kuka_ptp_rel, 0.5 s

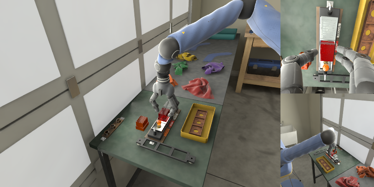R joints 127 30 -123 107 -69 26 -24, 745 -157 891, -1 0 -100, -99 -11 1, 56, tips 0 -41 177, 15 38 178, -15 38 178. Torso joints 477. Base. Camera 373 521 1465, 52 -68 -51, -82 -57 -9

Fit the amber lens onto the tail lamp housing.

PTP_REL {A1 0.63, A2 -4.80, A3 0.54, A4 -7.14, A5 -1.32, A6 4.18, A7 -2.43}
GRIP(64.6)
SET_torso({t1 -1.3})
SET_base({forward 0.0, left 0.0, turn_left 0.05})
